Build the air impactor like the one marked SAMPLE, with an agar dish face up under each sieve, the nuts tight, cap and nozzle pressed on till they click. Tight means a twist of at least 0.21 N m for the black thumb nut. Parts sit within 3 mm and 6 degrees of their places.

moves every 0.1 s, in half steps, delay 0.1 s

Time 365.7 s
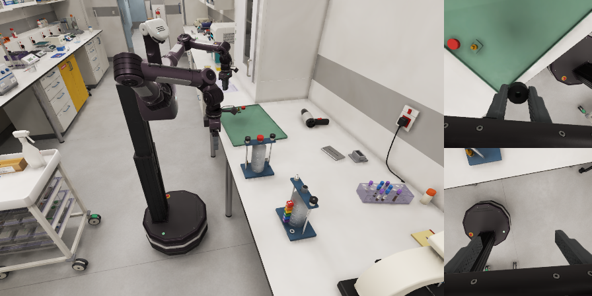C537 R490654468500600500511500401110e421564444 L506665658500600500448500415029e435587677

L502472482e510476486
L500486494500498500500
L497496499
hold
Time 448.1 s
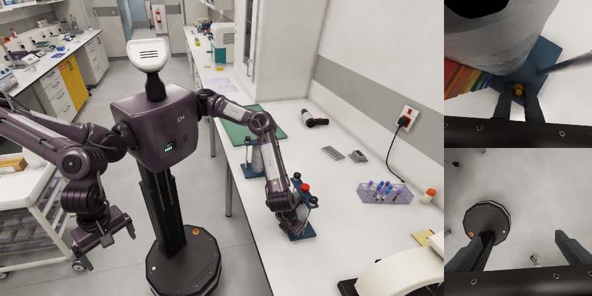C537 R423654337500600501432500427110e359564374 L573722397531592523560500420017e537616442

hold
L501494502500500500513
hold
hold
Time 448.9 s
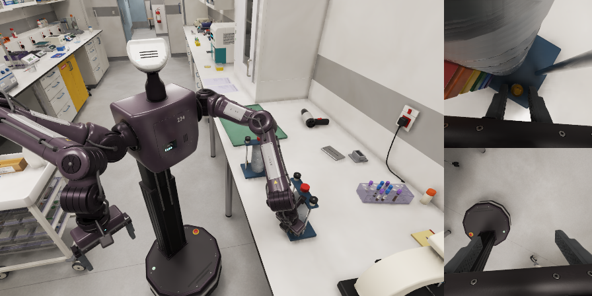C537 R423654337500600500432500427110e359564374 L573721397531592523560500420030e537615441

L491488499
L485474493
L474458488
L460446490
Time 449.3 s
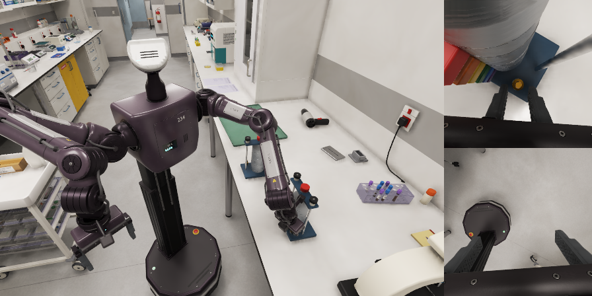C537 R423654337500600500432500427110e359564374 L571717395531592523560500420030e537614441

L440442495
L427442504
L420444509e493450503
L425452511e484446498
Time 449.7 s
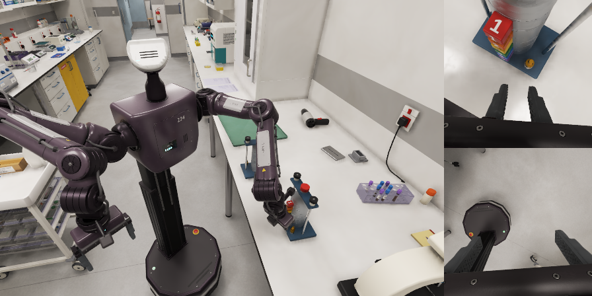C537 R423654337500600501432500427110e359564374 L555703394531593522559499419030e536601443

L437462513e477450491
L451472512e483466494
L469480508
L482490505
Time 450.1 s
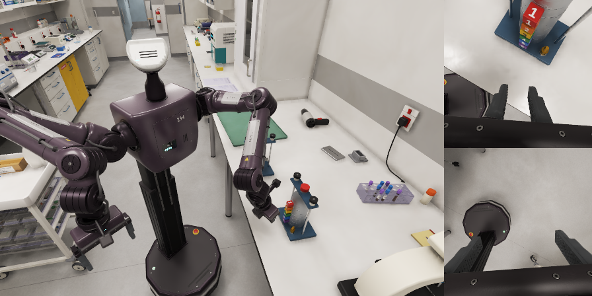C537 R422654337500600501432500427110e359564374 L544697396531592522559499420030e534594442

L493496505
hold
hold
hold
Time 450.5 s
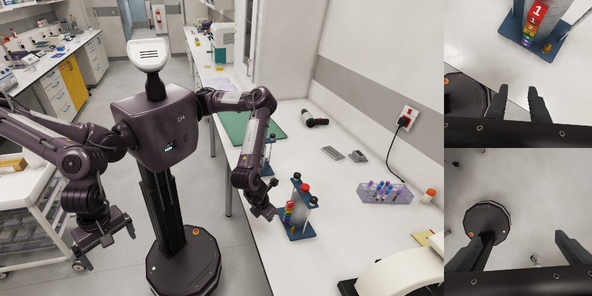C537 R423654337500600500432500427110e359564374 L543696396531592523560500420030e533593442

hold
hold
hold
hold
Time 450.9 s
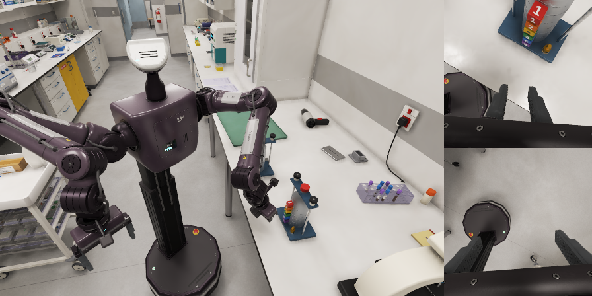C537 R423654337500600500432500427110e359564374 L543696396531592523560500420030e533593442

hold
hold
hold
hold
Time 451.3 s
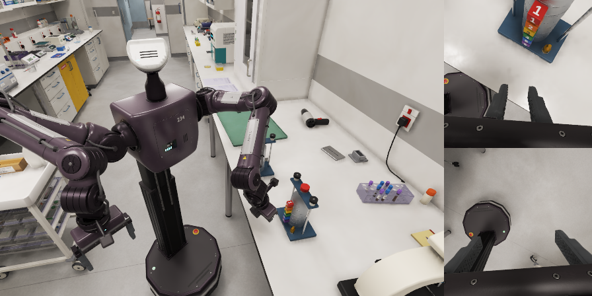C537 R423654337500600500432500427110e359564374 L543696396531592523560500420030e533593442

done
